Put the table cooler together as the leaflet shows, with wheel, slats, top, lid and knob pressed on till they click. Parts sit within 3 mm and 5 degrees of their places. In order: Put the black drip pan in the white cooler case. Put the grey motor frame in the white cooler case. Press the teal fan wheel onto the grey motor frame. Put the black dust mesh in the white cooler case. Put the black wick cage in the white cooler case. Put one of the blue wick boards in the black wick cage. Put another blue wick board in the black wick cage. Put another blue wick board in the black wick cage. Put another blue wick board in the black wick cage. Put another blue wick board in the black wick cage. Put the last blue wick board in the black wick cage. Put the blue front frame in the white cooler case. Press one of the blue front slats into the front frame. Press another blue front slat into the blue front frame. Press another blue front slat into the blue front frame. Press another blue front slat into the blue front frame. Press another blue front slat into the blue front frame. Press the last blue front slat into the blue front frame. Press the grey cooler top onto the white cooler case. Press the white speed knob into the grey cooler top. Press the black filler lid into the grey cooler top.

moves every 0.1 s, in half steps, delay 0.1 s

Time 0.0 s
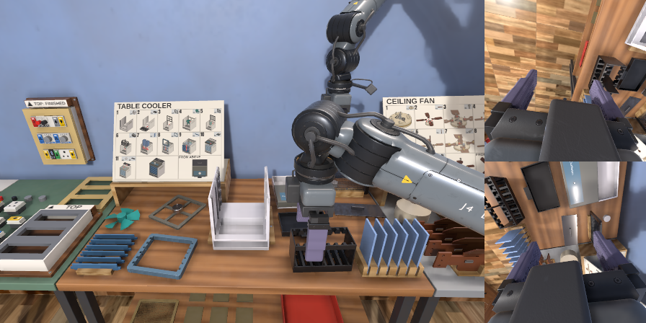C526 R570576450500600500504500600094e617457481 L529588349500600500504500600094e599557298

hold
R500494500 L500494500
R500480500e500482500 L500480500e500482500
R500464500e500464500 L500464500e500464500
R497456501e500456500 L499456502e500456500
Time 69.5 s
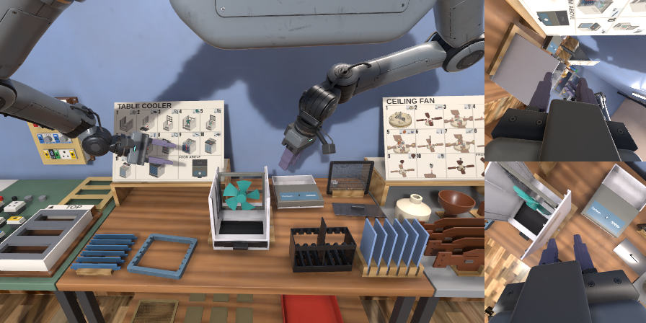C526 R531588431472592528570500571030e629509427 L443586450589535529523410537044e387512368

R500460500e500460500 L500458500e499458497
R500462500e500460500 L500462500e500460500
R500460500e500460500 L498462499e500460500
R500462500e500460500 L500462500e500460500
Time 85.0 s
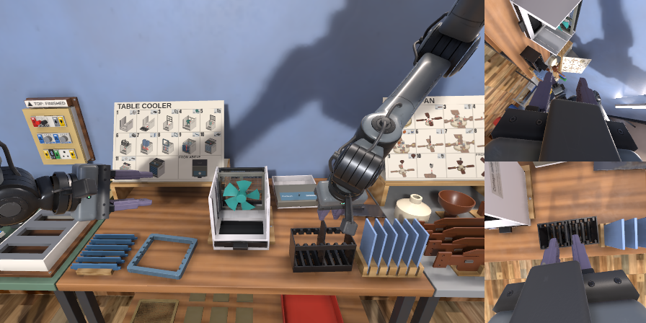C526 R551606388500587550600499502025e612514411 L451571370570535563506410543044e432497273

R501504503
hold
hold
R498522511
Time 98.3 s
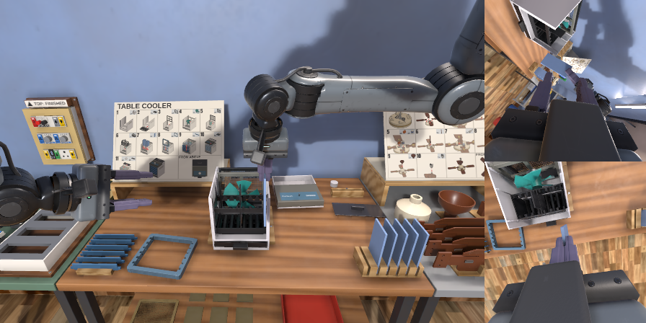C526 R506581398502596529600499495004e592529381 L451571370570535563506410543044e432497273

R414492560497500501500
R422494570
R433496579497500501500
R447504583496498502500
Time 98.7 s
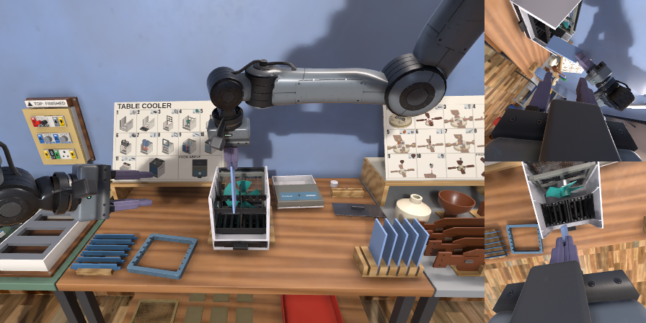C526 R488579412502596527600499496004e573523386 L450571370569535563506410543044e432497273

R461514575496498502500e449464537
R481520547
R495518520
R501514503
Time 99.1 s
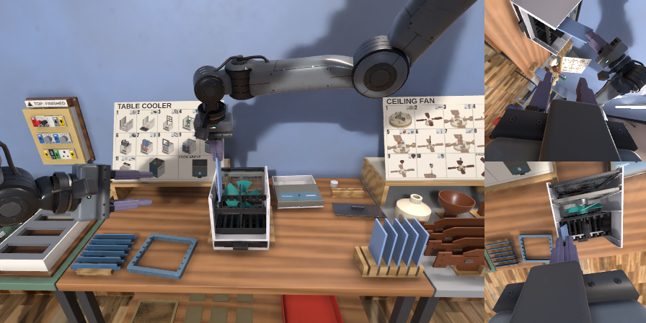C526 R481582426501597524600500496004e566517391 L450571370569535563507410543044e432497273

hold
hold
hold
R501510498
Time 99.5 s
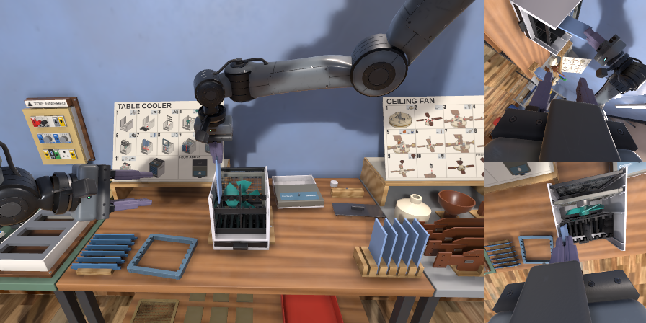C526 R481583426501597525600500496004e566517391 L451571370570535563506410543044e432497273

R501518498
R501516503
R500510504
R499510502502502501500
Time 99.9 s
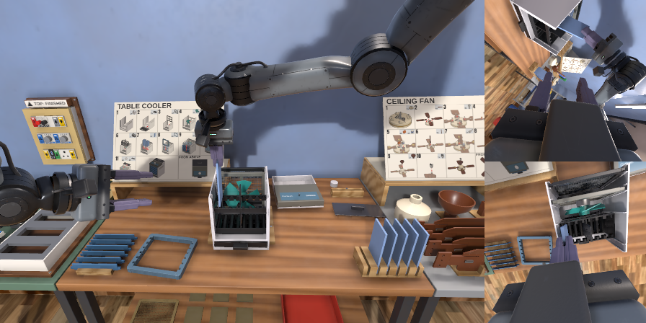C526 R481586426501597525600500496004e566517392 L451571370570535563506410543044e432497273

R500518493504502500500
R499530486512500500500
R498542480517498499500
R499552486512500500500
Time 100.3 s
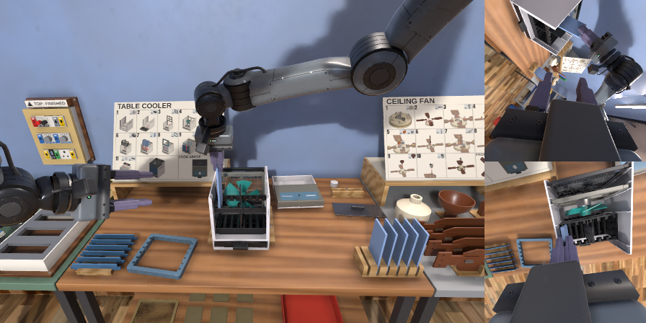C526 R481590424501596529600500496004e566517392 L451571370570535563506410543044e432497273

R500558496504500500500
R500560500
R500556500
R498542499
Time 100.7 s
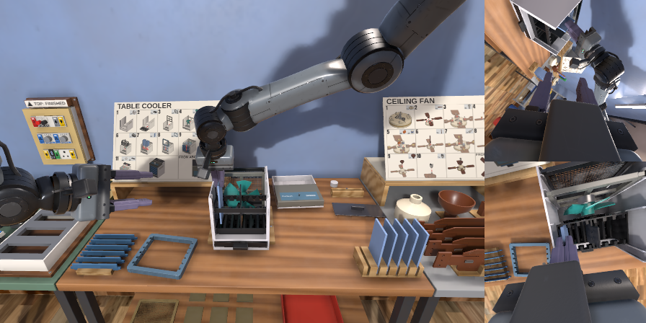C526 R481604423502594534600500496004e560514390 L451571370570535563506410543044e432497273

R500524500
hold
hold
R500502500500500500510
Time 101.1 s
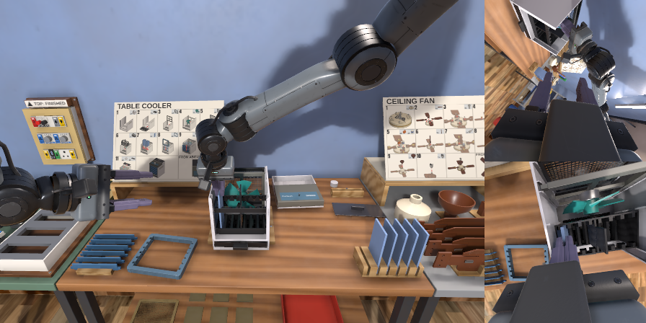C526 R481609423501594534600500496004e558513389 L451571370570535563506410543044e432497273

R500500500500500500506
hold
hold
R498498499
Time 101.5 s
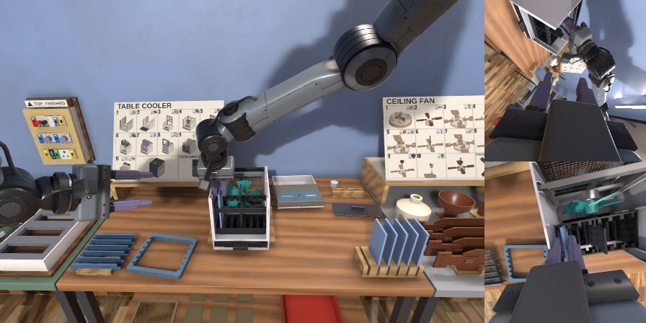C526 R481609423501594534600500496012e558514389 L451571370570535563506410543044e432497273

R497484493
R502466485500500500505
R521450470
R542442458
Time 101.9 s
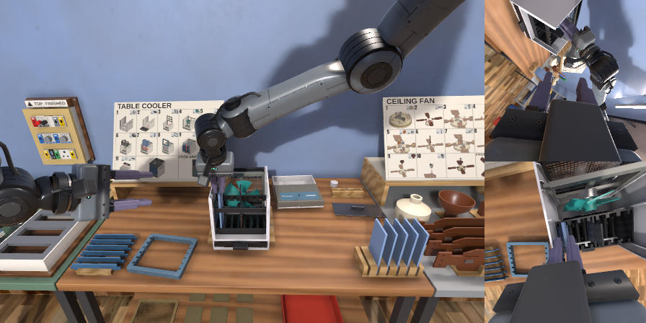C526 R482602419501594534600500496010e565517390 L450571370570535563507410543044e432497273

R568454450
R587472450
R598486452
R600490456
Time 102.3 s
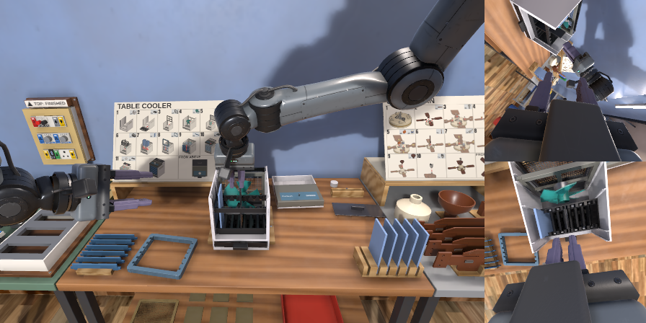C526 R499594409501594534600501496015e587525389 L451571370570535563506410543044e432497273

R602492459
R603494462
R603496462
R605498463
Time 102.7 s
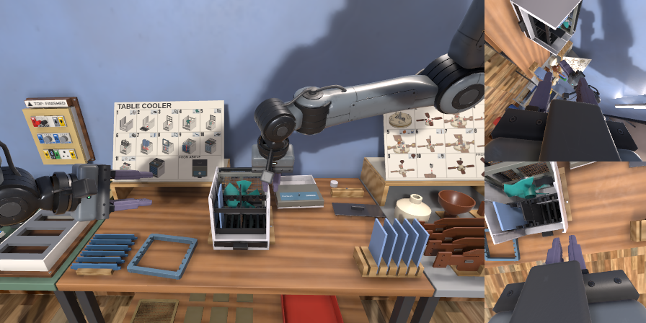C526 R519592401501594534600501496015e604527389 L451571370570535563506410543044e432497273

R604500465
R603502467
R601504468
R603508469
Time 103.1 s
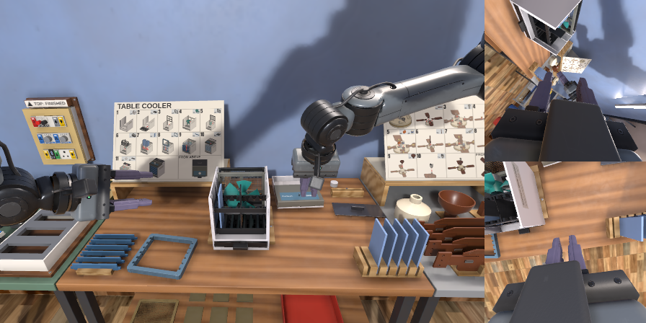C526 R544592393501594534600500496015e629519394 L451571370570535563506410543044e432497273

R601514473
R600518474
R592522476e515444568
R588524479e494446571
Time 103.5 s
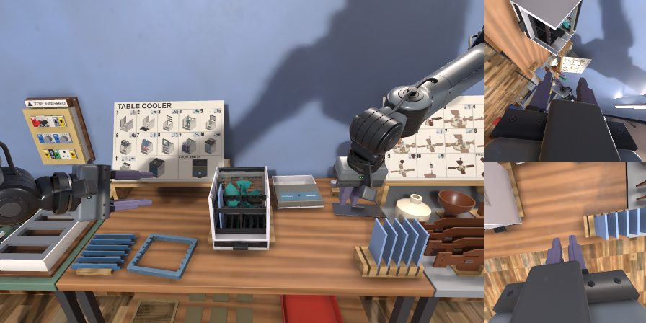C526 R566596387501594534600500496015e637507408 L451571370570535563506410543044e432497273

R584530481e476454565
R585542484498502499500e464464555
R569542491e470480533
R540534499e491498506
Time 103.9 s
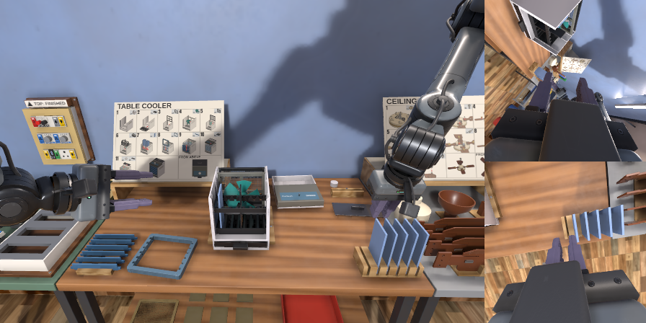C526 R583604385501594534600501495015e630498420 L451571370570535563506410543044e432497273

R520522498e504506493
R507510500e504504493
Re502500497
hold
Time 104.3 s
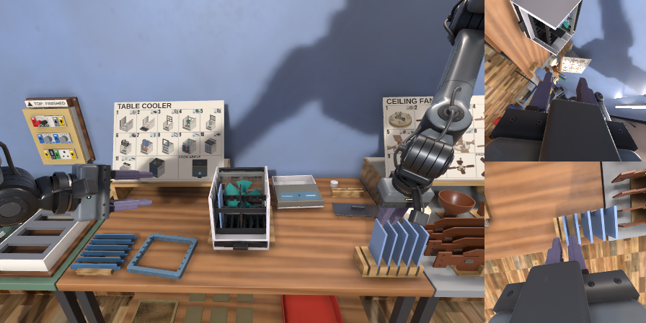C526 R586607385502594534600500495015e631499420 L451571370570535563506410543044e432497273

hold
R503516507
R504540517
R504548521e507518481
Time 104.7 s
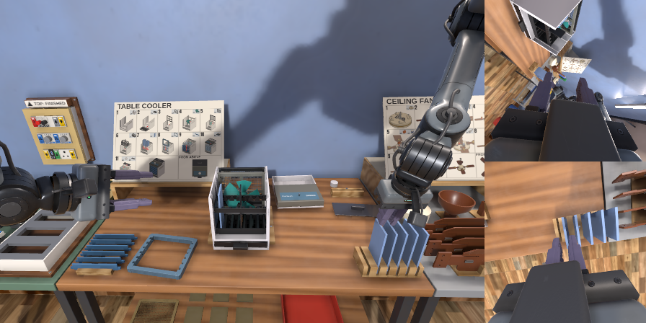C526 R586611386502594534600500495015e631500418 L451571370570535563506410543044e432497273

R501542517e508518479
R503530511
R499520509
R500510504
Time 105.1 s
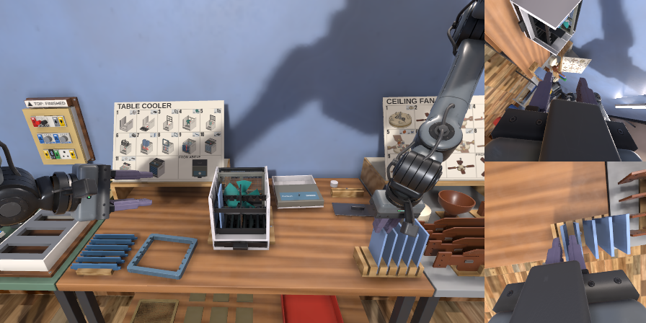C526 R586618389502594534600500495015e632503415 L451571370570535563507410543044e432497273

hold
R500500500500500500485
hold
hold
hold
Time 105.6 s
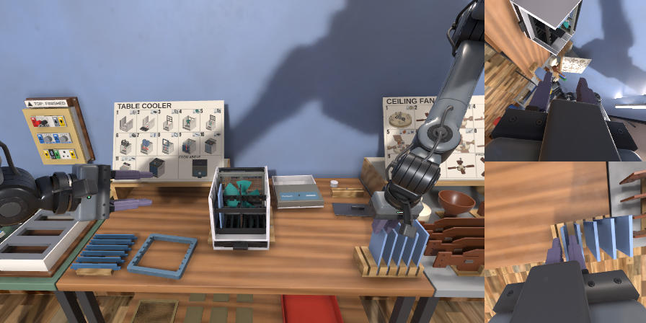C526 R586619389502594534600500495006e632503415 L451571370570535563506410543044e432497273

hold
R500490500
R500476500
R497452501
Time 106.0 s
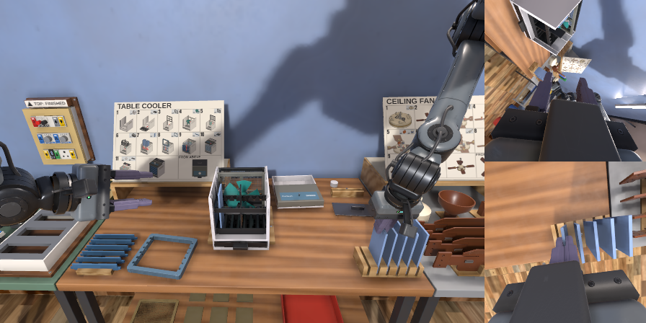C526 R586617389502594534600500495004e633502416 L451571370570535563506410543044e432497273

R493428503
R479416508
R458414514e539482491
R450428516e542502470
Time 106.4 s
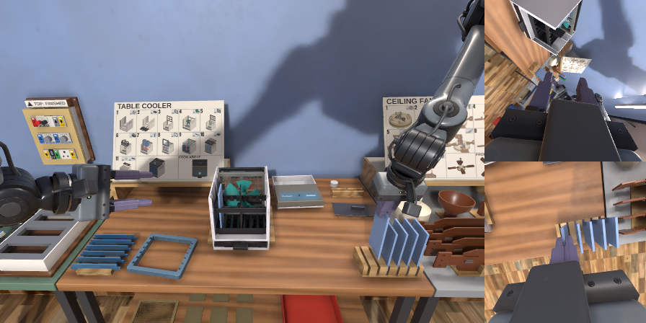C526 R583601390502594534600500495004e641496417 L451571370570535563506410543044e432497273

R454446518e540520450
R457456516e535532435
R455458517e531542423
R450460521500500500500
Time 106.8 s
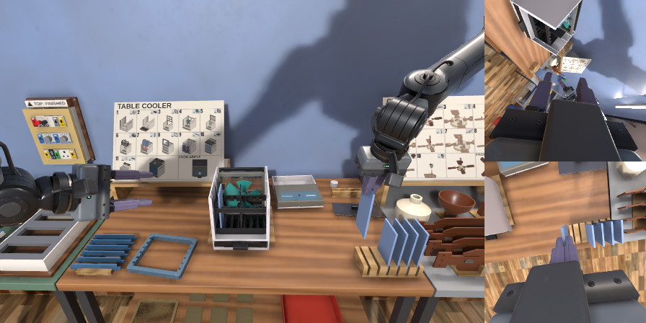C526 R573589394502594534600500495004e649502402 L451571370570535563506410543044e432497273

R448460524
R440456529
R429452536500500500500
R419454540
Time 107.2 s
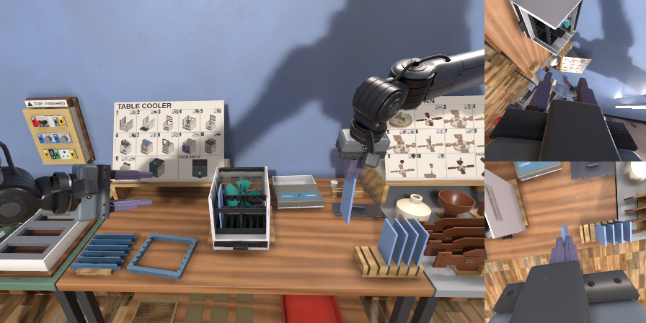C526 R561580399502594533600500496004e646516380 L451571370570535563506410543044e432497273

R413460538499500502500
R407462544499500502500
R407468541497500501500
R404472538
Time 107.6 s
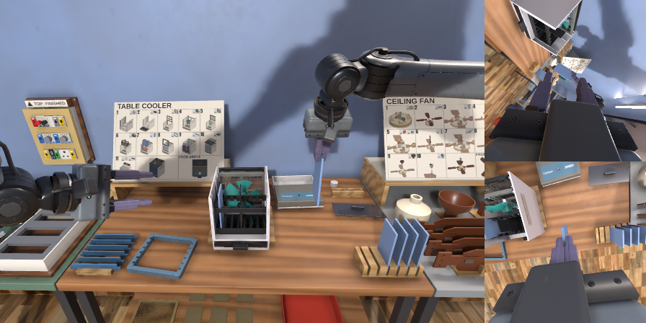C526 R542572408501595531600500496004e625528372 L451571370570535563506410543044e432497273

R404478535498500499500
R403484532
R401490528499500502500
R401494528
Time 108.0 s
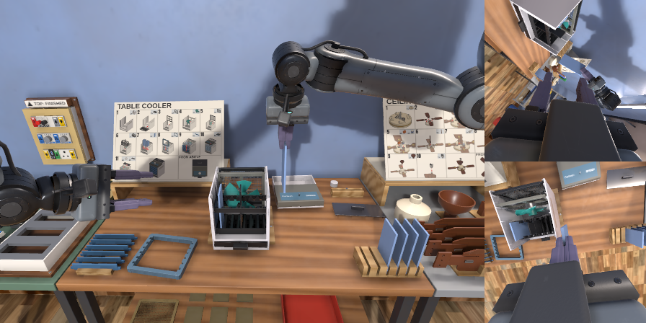C526 R520568415502596529600499496004e602530378 L451571370569535563506410543044e432497273

R400498526499500502500
R400506526
R403520528496500502500
R415536528494498501500
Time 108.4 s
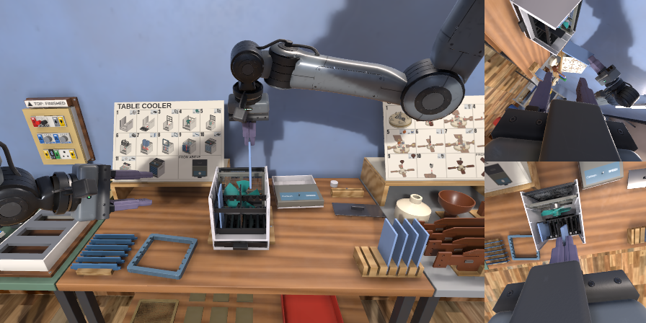C526 R498568421502596529600499496004e581526385 L451571370569535563506410543044e432497273

R440558522494498501500
R465568516494500501500
R486554508
R496530502
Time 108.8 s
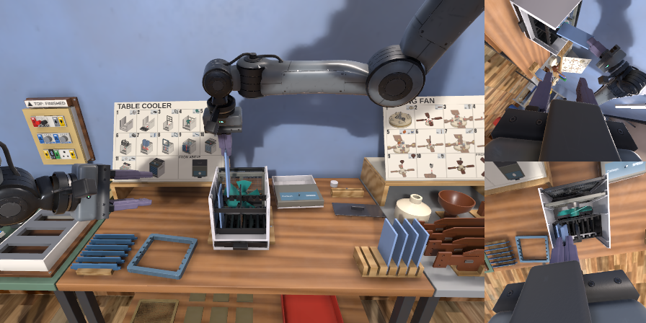C526 R486580425502597524600499496004e572521389 L451571370570535563506410543044e432497273

R503514499
hold
hold
hold
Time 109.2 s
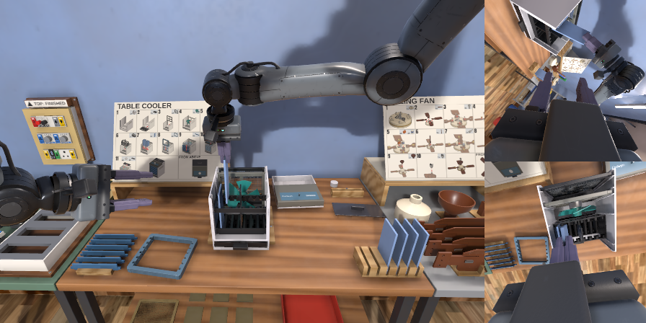C526 R486583425501597524600500496004e572521389 L451571370570535563506410543044e432497273

R498510499
R498518499499500502500
R499516502
R501510506
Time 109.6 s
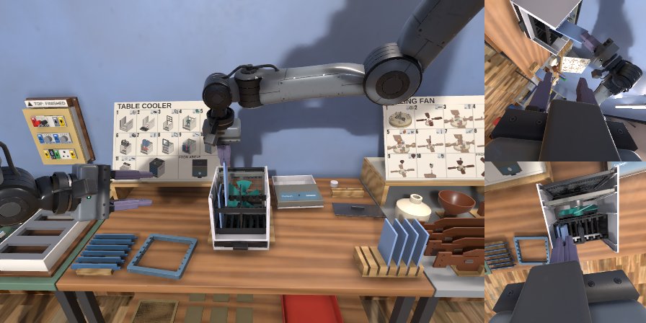C526 R486586425501597524600500496004e572521389 L451571370570535563506410543044e432497273

R499510502503498499500
R500516493507500500500
R500530484513500498500
R500544481516500500500
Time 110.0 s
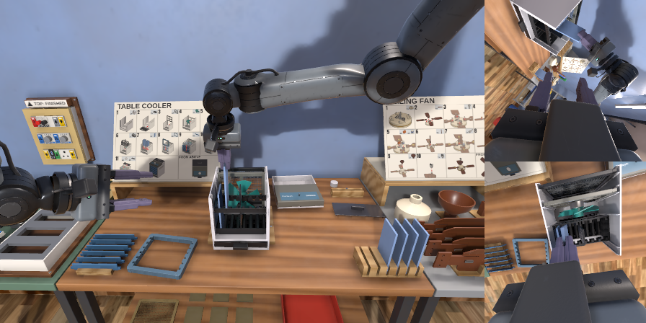C526 R486590424501596529600500496004e572521390 L451571370570535563506410543044e432497273

R500552488512500500500
R500558496e482490506
R498560499
R500556500
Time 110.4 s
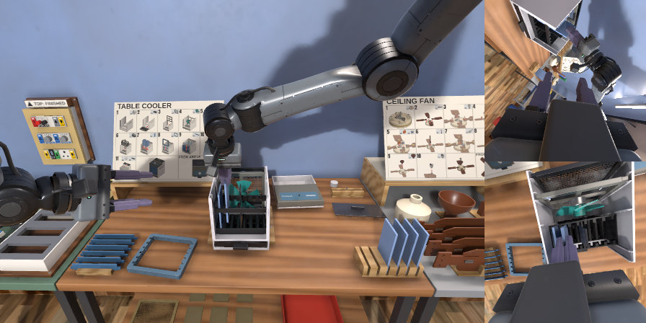C526 R486602423501594534600500496004e569519391 L451571370570535563506410543044e432497273

R501540498
R502524501
hold
R498502499
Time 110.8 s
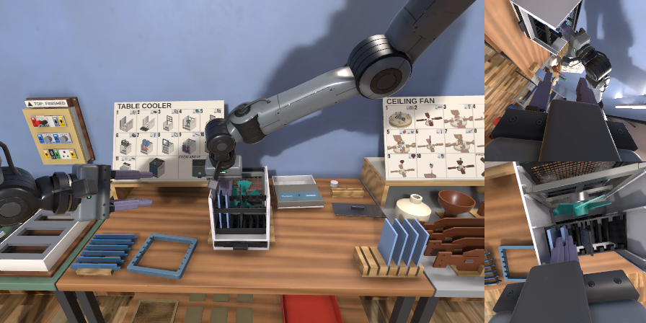C526 R486609423501594534600500496004e566518390 L451571370570535563506410543044e432497273

hold
hold
R500500500500500500510
R500500500500500500506
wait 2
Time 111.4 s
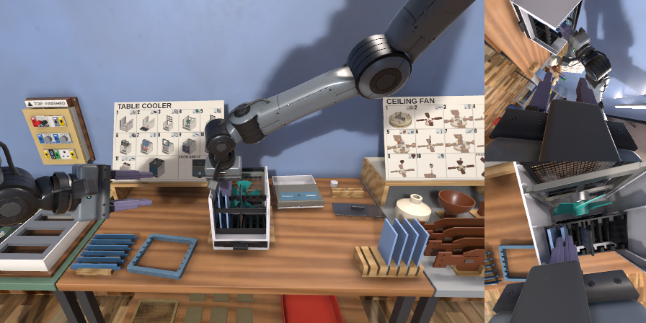C526 R486609423501594534600500496004e566518390 L451571370570535563506410543044e432497273

R500498500
R500484496
R503468488500500500505
R521454473497500501500
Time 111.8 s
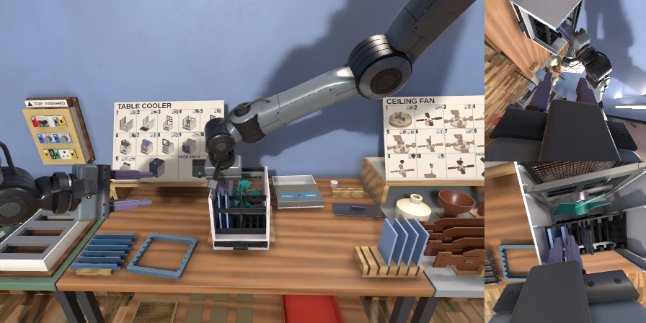C526 R486606422501594534600500496010e568519390 L451571370570535563506410543044e432497273

R545444462493500500500
R573452461
R591470462496502500500
R599482460496502500500
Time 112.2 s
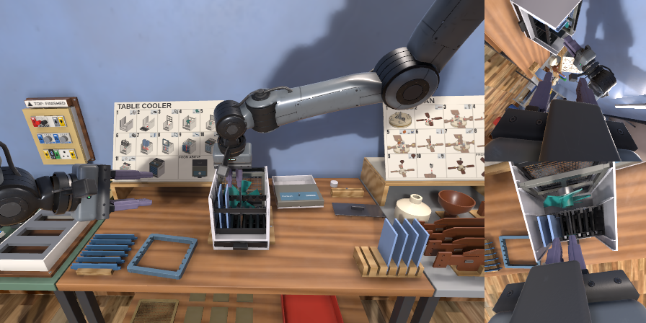C526 R498595414500595531600501497015e588526388 L450571370570535563507410543044e432497273

R601486461496500500500
R602490464497500498500
R604496465497500498500
R604500465496502500500
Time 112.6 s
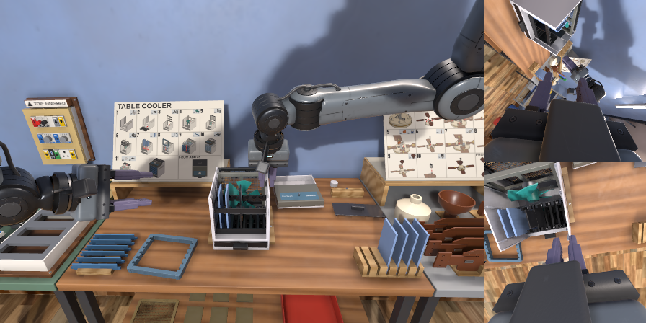C526 R520592406501596528600500496015e611528383 L451571370570535563506410543044e432497273

R604504465
R604506465498500499500
R603508467496500500500
R603510467
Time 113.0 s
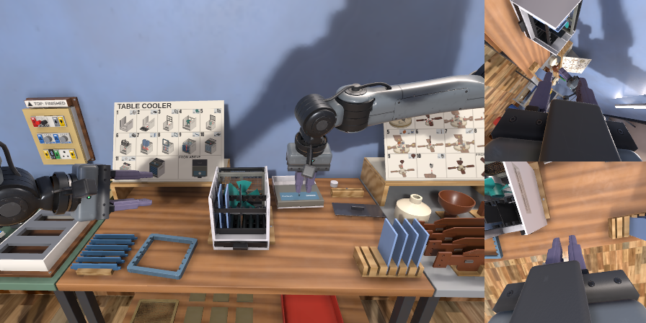C526 R542593398501597526600500496015e633523379 L451571370570535563507410543044e432497273

R603510467
R602510471498500499500e581444524
R602514471496500500500e573438526
R601518468496500500500e567432532
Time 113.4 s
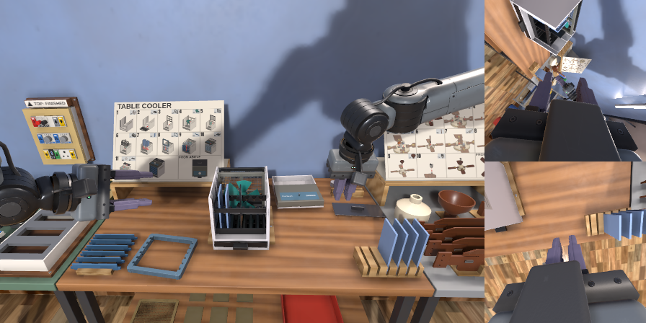C526 R565595391501597524600500496015e652511384 L451571370570535563506410543044e432497273

R601520473496500500500e557432533
R594530478493500500500e547442522
R583540487493500500500
R555542494496500500500
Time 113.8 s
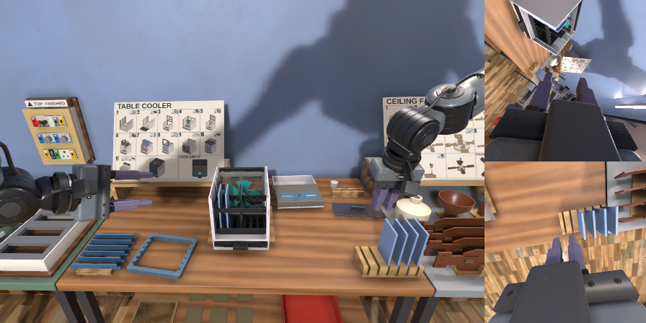C526 R586601386501598519600500496015e662498389 L451571370570535563506410543044e432497273

R526534500497500501500
R506518501
R502506501
hold
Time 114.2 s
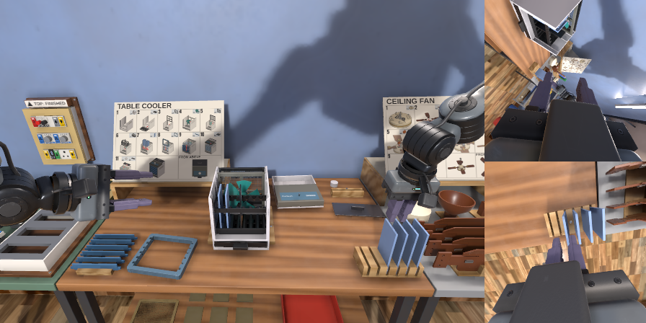C526 R592607386500598518600500496015e663498389 L451571370570535563506410543044e432497273

hold
R503526507498502499500
R503552514
R502552513
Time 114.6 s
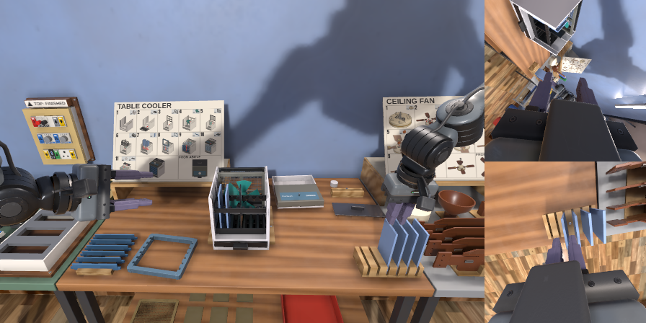C526 R592613387501599517600500495015e661501387 L451571370570535563506410543044e432497273

R500538507
R501526506
R500516504
R501508503
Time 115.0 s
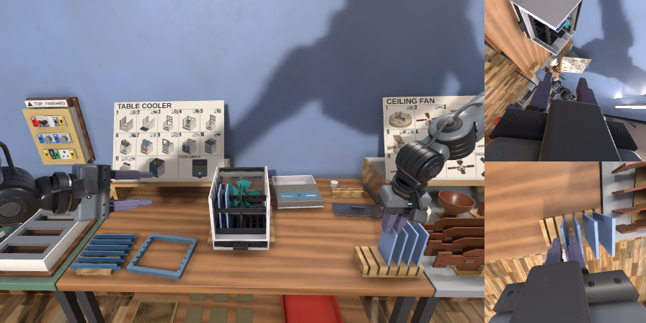C526 R592619389501599517600500495015e658504386 L451571370570535563506410543044e432497273

R500502500
hold
R500500500500500500485
hold
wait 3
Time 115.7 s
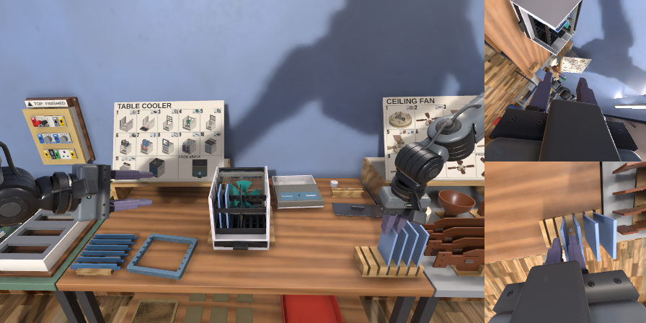C526 R593620389501599517600500495006e658504386 L451571370570535563506410543044e432497273

hold
hold
R498500499e503504483
Re509508463
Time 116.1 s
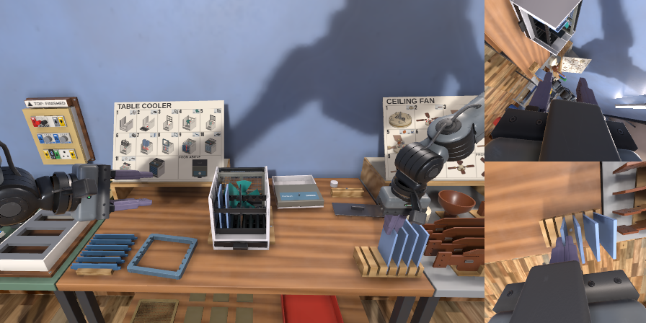C526 R592620389501599517600500495004e659504385 L451571370570535563506410543044e432497273

Re510510450
Re508510444
Re507510443
Re502510443
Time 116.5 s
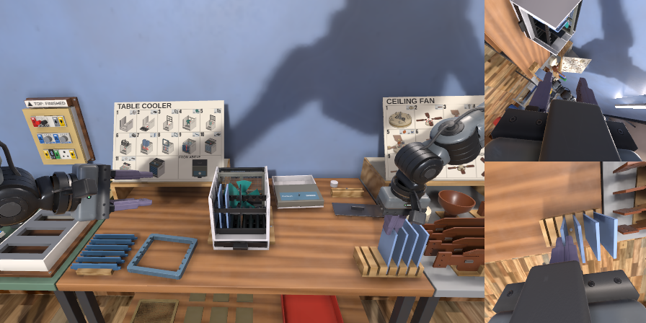C526 R592620389501599517600500495004e660506376 L451571370570535563506410543044e432497273

Re499510441
R500490500e504502455
R502472501e511490481
R493450500
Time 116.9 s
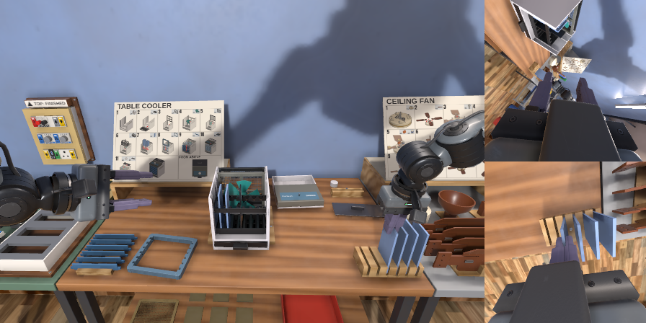C526 R592617389501599517600500495004e662507364 L451571370570535563506410543044e432497273

R479428499
R454422495497500501500
R429428494
R412434491496500500500
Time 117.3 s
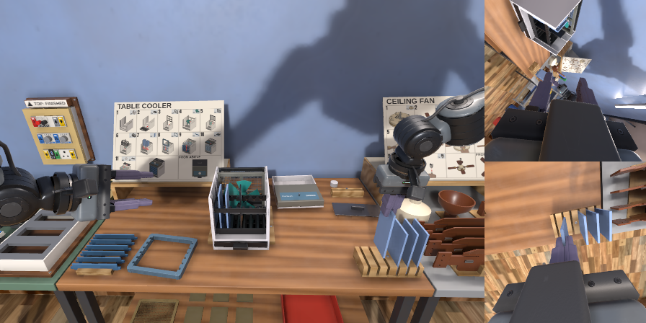C526 R583601388501599516600500495004e662506362 L451571370570535563506410543044e432497273

R406440492
R407446495497498501500
R403450497497498501500
R400454499496500500500
